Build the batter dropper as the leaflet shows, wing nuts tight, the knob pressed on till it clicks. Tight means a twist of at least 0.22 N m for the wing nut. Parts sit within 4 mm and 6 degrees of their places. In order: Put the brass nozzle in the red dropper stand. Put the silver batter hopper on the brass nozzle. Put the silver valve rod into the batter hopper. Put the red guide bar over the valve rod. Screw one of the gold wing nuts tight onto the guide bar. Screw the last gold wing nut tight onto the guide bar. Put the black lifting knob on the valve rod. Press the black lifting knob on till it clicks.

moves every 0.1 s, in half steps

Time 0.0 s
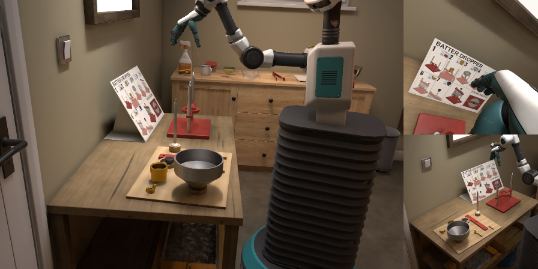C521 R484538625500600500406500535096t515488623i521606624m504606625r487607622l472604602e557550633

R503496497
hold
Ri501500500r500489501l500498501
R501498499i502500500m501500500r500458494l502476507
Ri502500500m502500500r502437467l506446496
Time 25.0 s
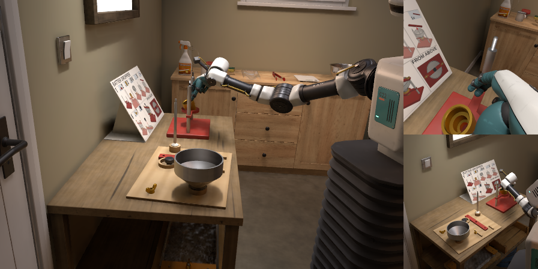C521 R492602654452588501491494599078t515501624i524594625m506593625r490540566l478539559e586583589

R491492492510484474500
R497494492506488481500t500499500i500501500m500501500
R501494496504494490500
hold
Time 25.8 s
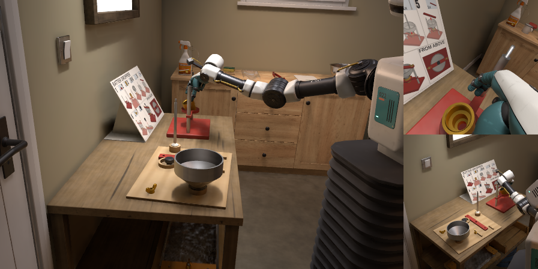C521 R491601653466594502480491598080t514499624i524594625m506594625r490540566l478539559e579577584

R504496498
hold
hold
R501504496503500500500
R500512494
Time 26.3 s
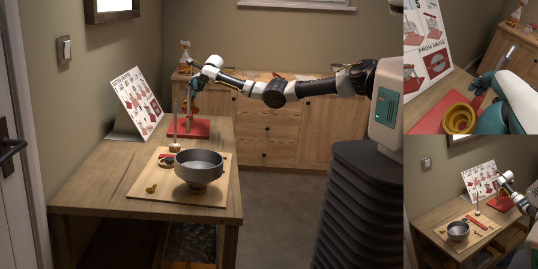C521 R490603653466594503480490598080t514499624i524594625m506594625r490540566l478539559e579577584

R498520493504500498500
R500522494
R501522493
R503516497t501505500i500495500m500495500
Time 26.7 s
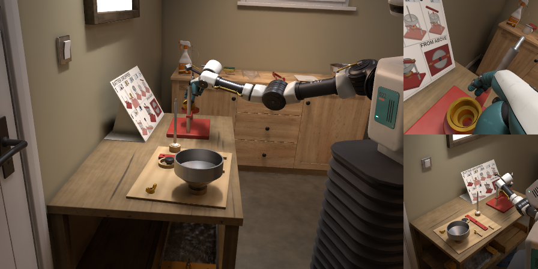C521 R489608652467594504480489597080t514499624i524594625m506594625r490540566l478539559e578578582

R503510497
R504506496t500505500i500495500m500495500
Rt500505500
Rt501520499i499490500m500490499r500500498l501500499
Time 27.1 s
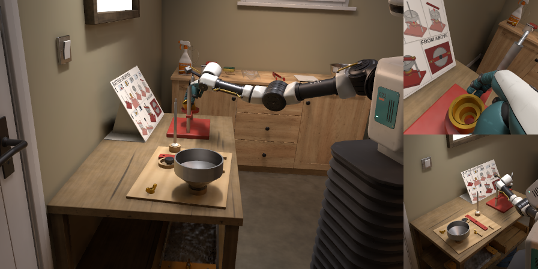C521 R489610652467594504480489597067t515507624i524588625m506588625r490540566l478539559e578579582

R504494498t500509500i499495500m500495500r500500499l501500500
Rt501519498i499488500m500489499r500500497l500500498
Rt502532493i499482498m499483497r500500497l500500497
Rt503543487i499478497m499479495
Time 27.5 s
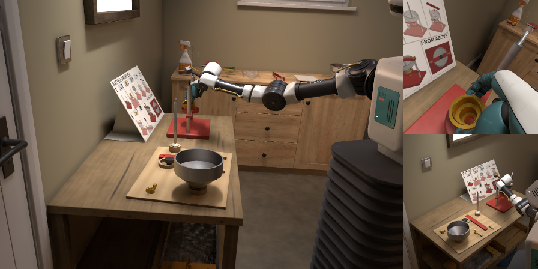C521 R489610652467594504480489597053t516514624i524582626m506582625r490540562l479539556e578579582

Rr500500497l501501498
R507492498499500504500t503545484i498475495m500477493r500500497l501501498
R510488501496500510500l501501498
R513484504492498517500r500501497l500500498
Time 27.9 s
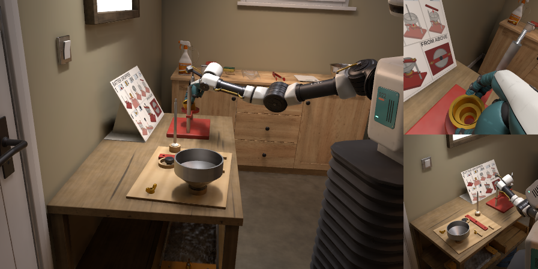C521 R489609652463593502481490598052t515514624i524581626m506581625r490540560l479540554e580581583

R514478505490498523500l500500498
R517472505487500526500
R517470505487500529500i498476495r499501498l500501498
R516470503487500529500
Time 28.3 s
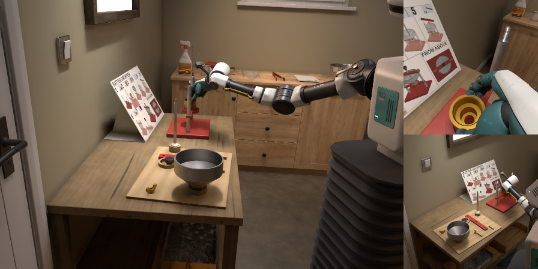C521 R491606653446584494482495598052t514515624i524581626m506582625r490541557l479541552e591585592

R514470502487500526500
R513472501488500522500t507545484m499476493r500502499
R511478499494500516500
R508486500496500510500
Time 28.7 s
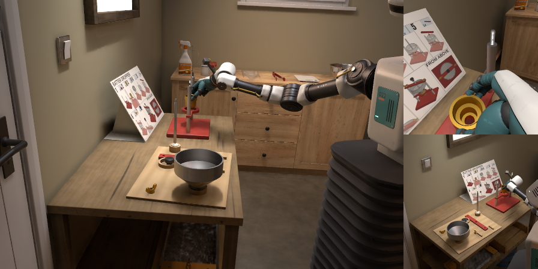C521 R492603653435576489482499598052t514514624i524581625m506582625r490543556l478541551e600585600

hold
hold
hold
R505494497
R505498497500498497500
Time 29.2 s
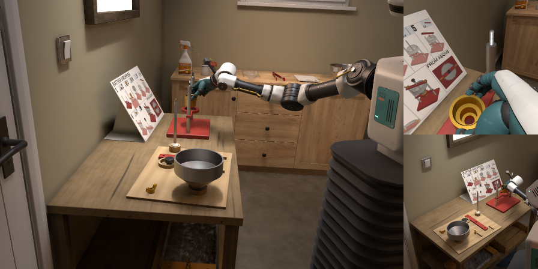C521 R492603654435575488482500598052t514514624i524581625m506581625r490543556l478541551e601585600

R504500498
R504500498
R505502497500500500500
R505502497
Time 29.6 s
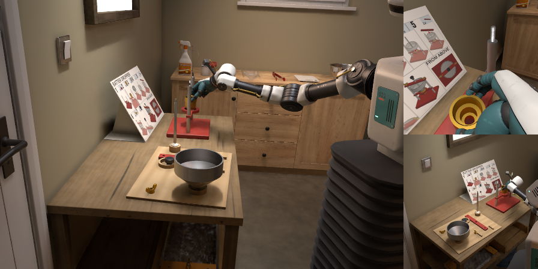C521 R492605654436576488482501598052t514514624i524581625m506581625r490543556l478541551e601585600

R505502497
R504502498
R505504497
R505504497
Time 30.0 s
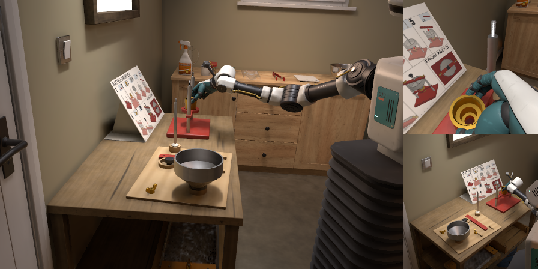C521 R492607654436576487482501598052t514514624i524581625m506581625r490543556l478541551e601586599

R505502497
R504502498
R504502498
R505502497
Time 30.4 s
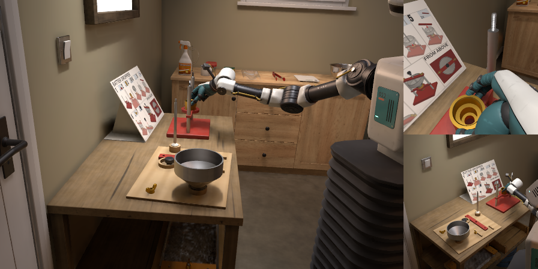C521 R492609654436576487482501598052t514514624i524581625m505581625r490543556l478541551e601587599

R505502497
R505502497
R504502498
R504502498
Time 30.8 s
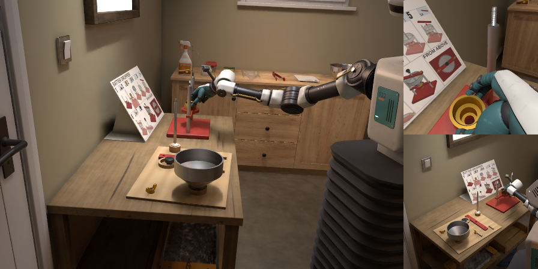C521 R492612654436576488482501598052t514514624i524581625m505581625r490543556l478541551e601587598

R505502497
R505502497
R505502497
R505502497
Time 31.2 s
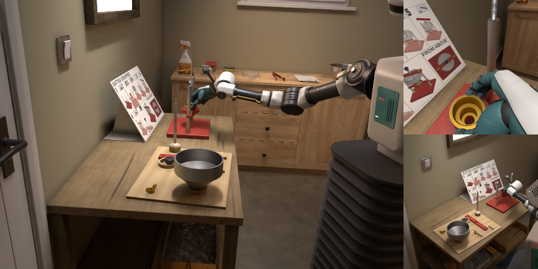C521 R492614654436576488482500598052t514514624i524581625m506581625r490543556l478541551e601588598

R505506497
R504508498t507545484
R504492498
hold
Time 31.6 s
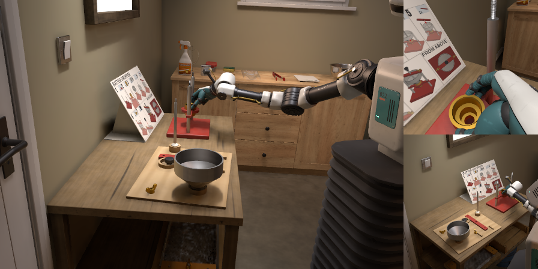C521 R492614654436576488481500598052t515514624i524581625m506581625r490543556l478541551e601589597

hold
hold
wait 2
R503496497t503529493i498485498m500486497
Rt500505500i500497500m500497500
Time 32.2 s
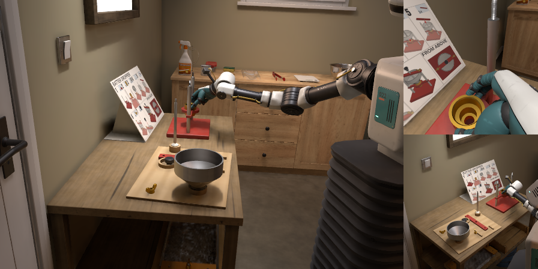C521 R492614654436576488482500598053t516514624i523581626m506581624r490543556l478541551e601588597

Rt500498500i500502500m500502500
Rt501497500i500504500m500504500
Rt501491499i500508500m500508500r500499501l500499501
Rt500490499i500509499m500511500r500499502l501498503
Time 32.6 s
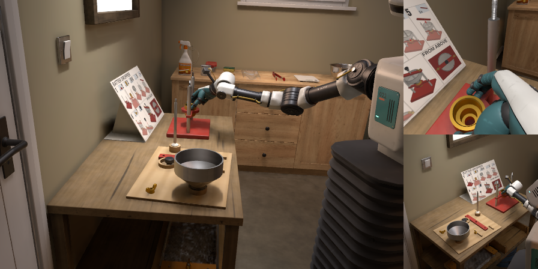C521 R492614653436576488482500598066t516507624i523587626m506587625r490543556l478541551e600588597

Rt499495500i500503500m500510501r500498506l500498505
Rt499501500i500498500m500508500r500499504
R507492498t500496500i500504500m500512500r500497504l500500502
R511480499m500512499r500498504l501500502
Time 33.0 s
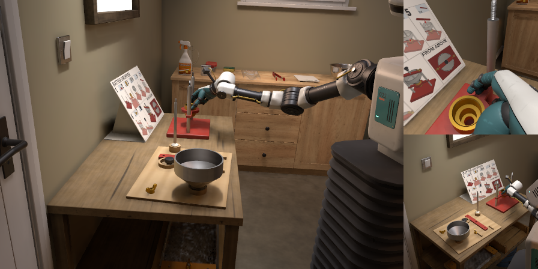C521 R493613654436576488482500598079t515502624i523591625m506601625r490540562l478539556e601588598

R518466500t500496500m500504500
R523456502m500493500
R523456502m500490501r500501501l500500502
R518462500r500501501
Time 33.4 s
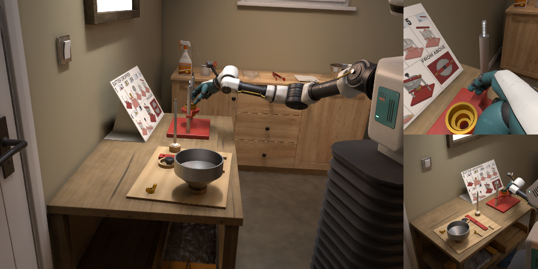C521 R496607654436576488482500598082t515499624i524594625m506597625r490539565l479539558e606584603

R514474499r500501501
hold
R504494498
hold
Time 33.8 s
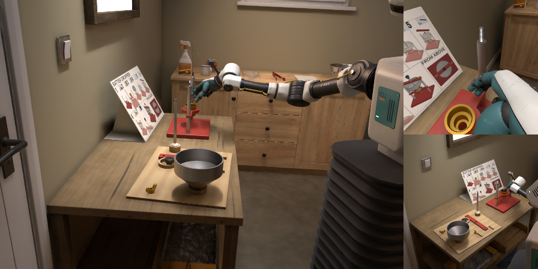C521 R497604654436576488482501598080t515499624i524594625m506595625r490540566l478539559e608582605

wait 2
Rt500499501i500501501r500500501
Rt500496500i499505500m500503500r500498510l501499504
Rt500492500i498508500m499507500r498507535l501498521
Rt500491499i498509499m498510500r496538552l498518543
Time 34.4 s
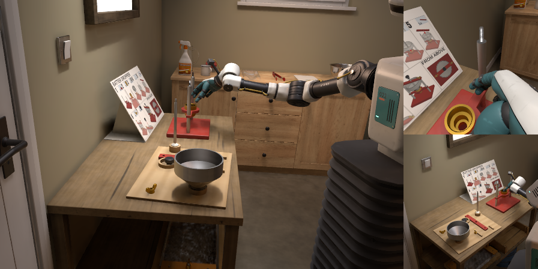C521 R497604654436576488482501598093t515493624i522602625m506600626r490541591l480536574e608582605

Rt500493499m498508500r496563542l493554542
Ri499502499r498550520l492564520
Rr502531501
Rr501513498l499517494
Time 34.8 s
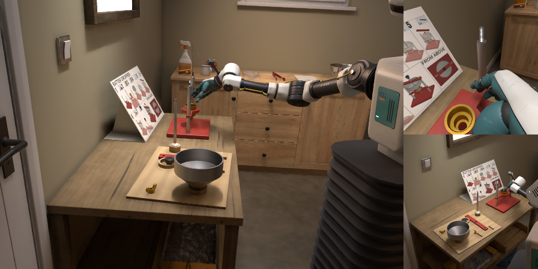C521 R497604654436576488482501598096t515488623i521602625m504606626r487602623l472600605e608582605

R504494496t500503501i500499500m500497500r501501498l501498501
R511488475504500496500t500515501i500490500m500489500r500490499l501490504
R521482446509500492500t500515501m500489500r500488500l501491504
R529476416515500486500t500512500i500493499m500489500r500487500l500492503
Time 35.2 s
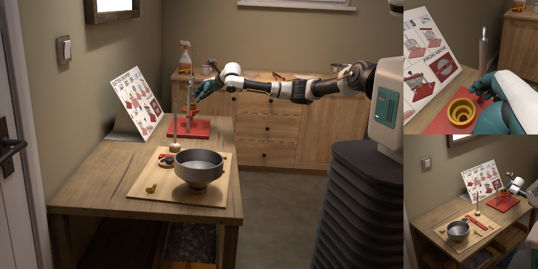C521 R499603650438578490482498598079t515501625i521592626m504596626r487595621l473593608e612580608

R534474393519498485500t500510500i500492499m500489500r500487500l500485501
R533472379520492483500t500513500i500490500m500488500r500488500
R532472374520488483500t500512500i500489500m500488500r500488500l500490499
R530474374522482482500t500510500i500488500m500488500r500494500l500496500
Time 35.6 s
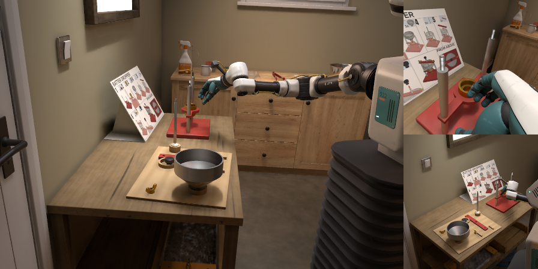C521 R506597624449586501475485596050t515516625i521580626m504580626r487577622l473577609e617577611

R527476371523476483500t500501500i500498500m500499500l500501500
R522478370523470486500t501515498i500492499m500496499r500497500l500499500
R518480369523464489500t500501500i500498500r500496500
R516484374524458492500t501516496i500489498m500492498r500497500
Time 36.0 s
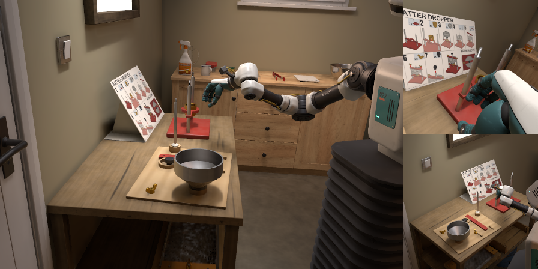C521 R511594598456590505453472584035t515524624i521573625m504575625r487573621l473576609e612596599

R513488380522454493500t499497500i500499500m500498500
R512492387521452495500m500499501
R511496395518450498500m500500501
R510498402517448499500
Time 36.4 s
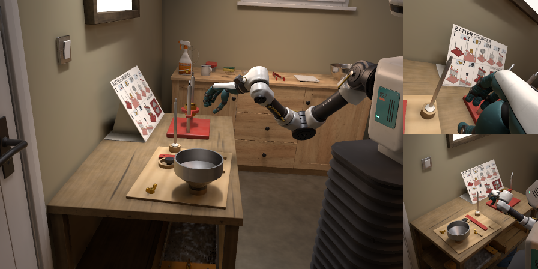C521 R513593575458590504427463558035t515522624i521572625m504573625r487573621l472575609e609610583

R509500409516448501500
R508502413514446502500
R505506416512446505500
R505508422509448505500
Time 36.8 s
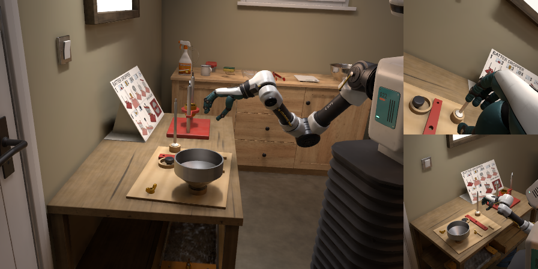C521 R514595557456590496412457523035t515522624i521572625m504572625r487573621l472575609e612615577

R507508423509446505500
R507508426509446505500
R506510427506446505500
R505512432503446505500
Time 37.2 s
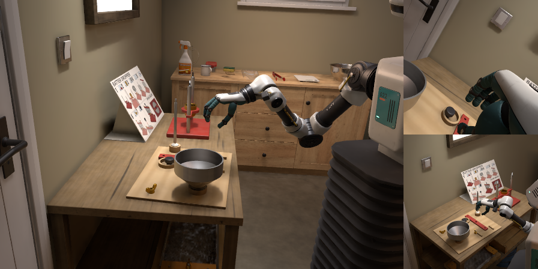C521 R515597542456588485412454486035t515522624i521572625m504572625r487573621l472575609e615616578

R505514432503446505500
R505514435503446505500
R503514436502446507500
R503516436502446507500
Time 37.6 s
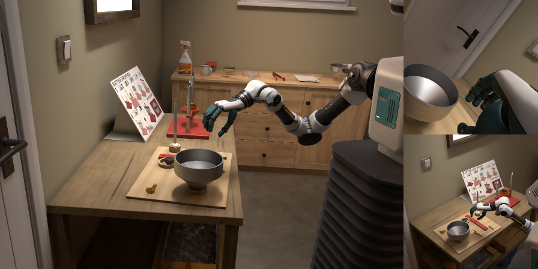C521 R516600530460587472424451457035t515522624i521572625m504572625r487573621l472575609e614615580

R504518439502446504500
R505516443499450504500
R504512453499456504500
R504510463500468503500
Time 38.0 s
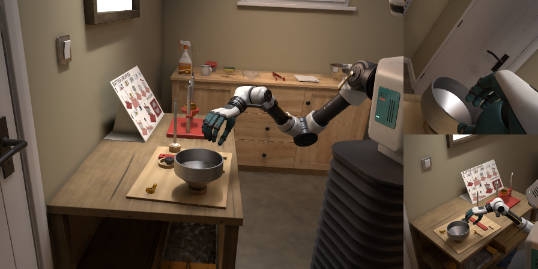C521 R517604517469586459448449432035t515522624i521572625m504572625r487573621l472575609e609614577

R503504476500478500500
R504502487500488500500
hold
hold
hold
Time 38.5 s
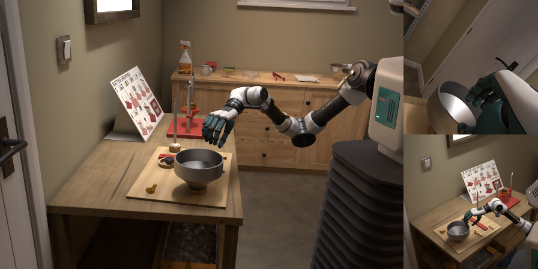C521 R517605515472586457453449428035t515522624i521572625m504572625r487573621l472575609e607614575

hold
hold
R501498499
hold
R501498499
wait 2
R503512497
R501528496
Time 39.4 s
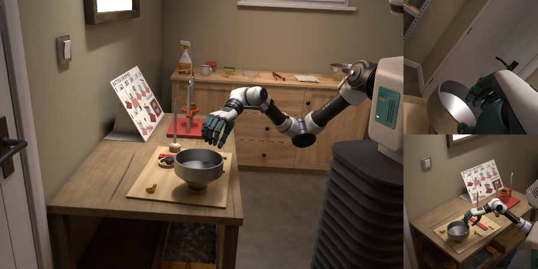C521 R517606515472586457453449428035t515522624i521572625m504572625r487573621l472575609e607615574

R501542496
R501546499
R504546498
R503536497t500505500i500495500m500494500r500494500l500494500
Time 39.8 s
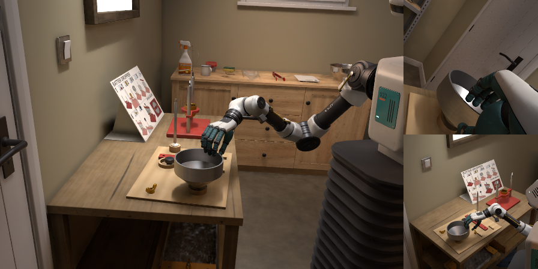C521 R517615514472586457453449428035t515522624i521572625m504572625r487573621l472575609e611618572

R501524499t501503500i500498500m500499500
R501514499t502516497i500492499m500496499r500495500l500495500
Rt500503500i500496500m500495500r500495500l500495500
Rt500501501i500496500m500496500r500495500l500495500
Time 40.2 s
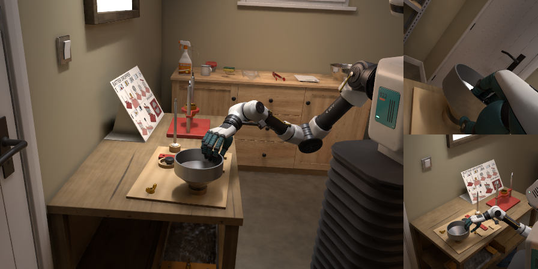C521 R517620514472586457453449428021t516531623i521566625m504569625r487567621l472569609e612619571

Rt499498502i500497501m500496501r500496500l500495500
Rt500501501i500496500m500495500r500495500l500501500
Rt500504500i500495500r500495500
Rt500505500i500495500m500494500r500495500
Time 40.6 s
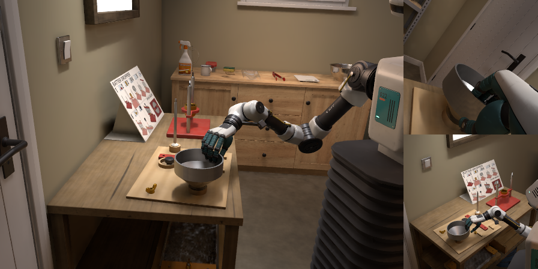C521 R517620514472586457453449428015t515531625i521561625m504561625r487560622l472567609e612619571

Rt500505500i501500500m500495500r500495500
Rt500505500m500495500r500495500
Rt500505500i500502500m500495500r500495500
Rt500505500m500495500r500496500
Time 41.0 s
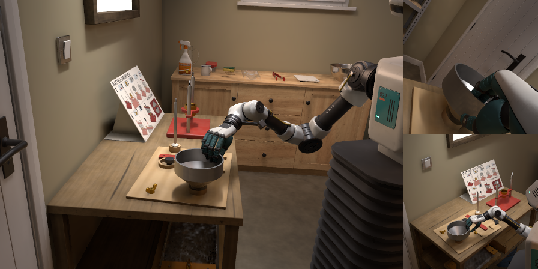C521 R517620514472586457453449428007t516536625i521562626m504555625r487555622l472568609e612619571

Rt500503499i500498500m500499500r500499499
Rt501519492i500489496m500496497r501497498l500499500
Rt504532483i499481493m500493495r501495498l501498500
Rt505538478i499479491m500490494r501494497
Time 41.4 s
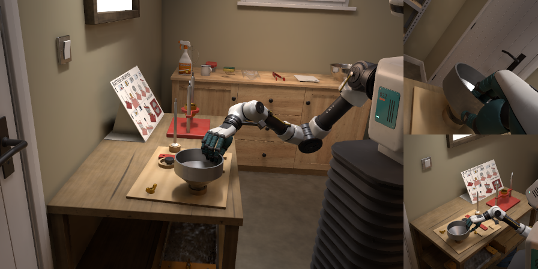C521 R517620514473586457453449428000t517541623i521558624m504553625r487554622l472567609e612619571

Rt504535480i499481492r501493497l501498500
R503488497t502534480m501490495r501493497l500498500
R503474497
R501458499l500498500
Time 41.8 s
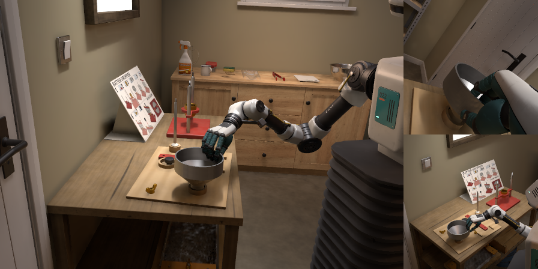C521 R517618514473587458452450428000t518542623i523558625m503552625r488553622l472565609e612619571

R501442499
R504438498497500506500
R504448498t500534480r501494497l501498500
R504466498
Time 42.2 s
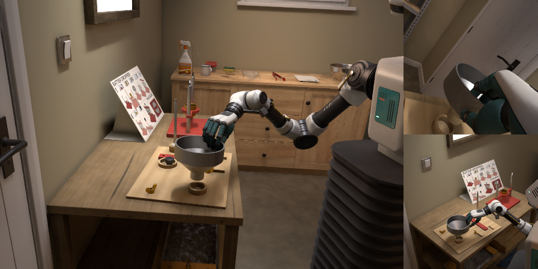C521 R517608514472586457453449428000t518542623i523558625m503552625r488552621l473564609e608616573

R501484499
hold
hold
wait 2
Rt499534480i497481491l500498499
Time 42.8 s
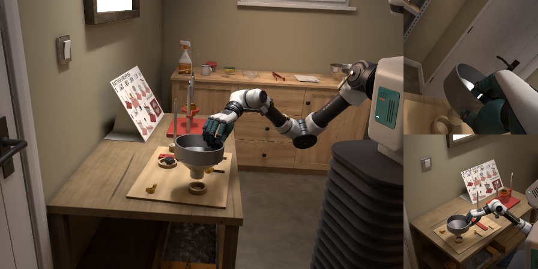C521 R517608514472586457453449428000t518542623i523558625m503552624r488552621l473563609e608615574

R495486506497504503500
R481476521497512503500
R467462537499520501500
R458454551499528501500
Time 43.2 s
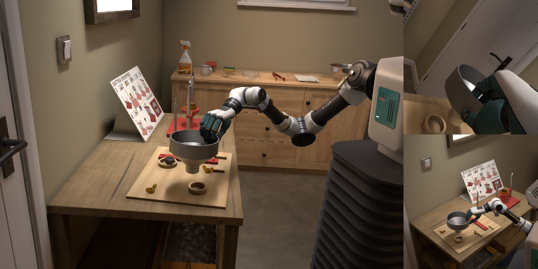C521 R514605517469586458449448431000t518542623i521558624m503552624r488552621l473562608e606613576

R452446559499532501500t498533481l501500500
R451442564499534501500
R453440568499534501500
R456440570500534503500
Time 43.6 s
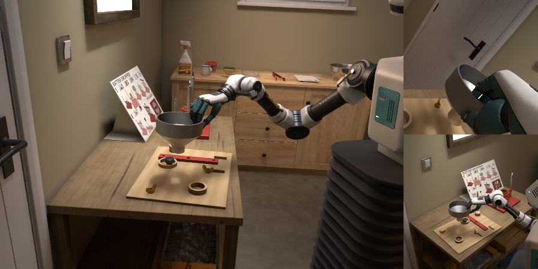C521 R502594533461586467433449446000t517542623i520558624m503552624r488552621l474562608e601607580

R457438575500534503500
R460438574500534503500
R465440576500534503500
R466440577500534503500
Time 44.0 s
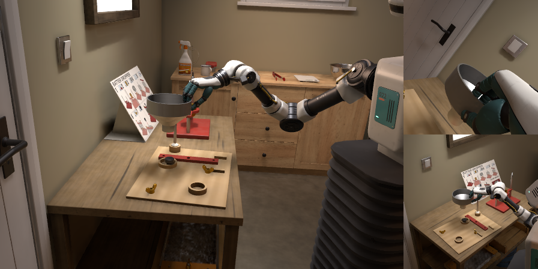C521 R493583549455586478421450464000t517542623i520558624m503552624r488552621l474562609e596601583

R470440578500534503500t497533481m502490494l499500500
R473442581500534503500
R476444583500534503500
R479446583499534501500m500491495l500499500
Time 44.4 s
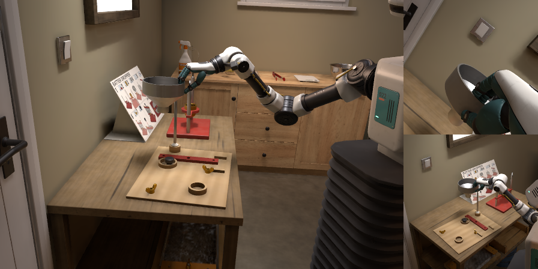C521 R486572567451587489415450484000t517542623i520558624m505552624r488552621l473562609e591594585

R485448586500536503500
R488452589500536503500
R492456590501536501500
R497460591501538501500
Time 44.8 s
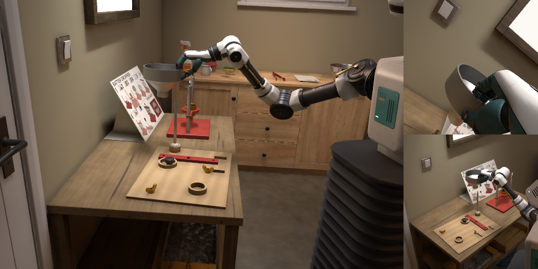C521 R483564586451587500413451507000t517542623i520558624m505552625r488552621l473562609e586588585

R502468593501540501500
R509476592501538501500t496532482l500499500
R516484590501538501500
R522492587501538501500
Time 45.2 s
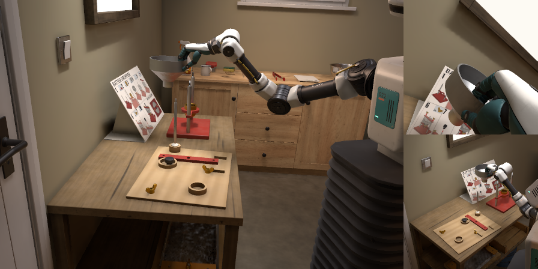C521 R484560606454588513418452531000t516542623i520558624m505552625r488552621l473562609e585584587

R527504583501538501500
R536516580501540501500
R542528573501538501500
R546538568501536501500
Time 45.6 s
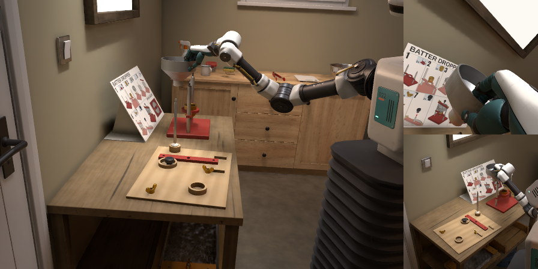C521 R490564624460588524429453552000t516542623i520558624m505552624r488552621l473561609e590584592

R547544558501532501500
R544550544500526500500
R533552529503520500500
R521552516503512500500
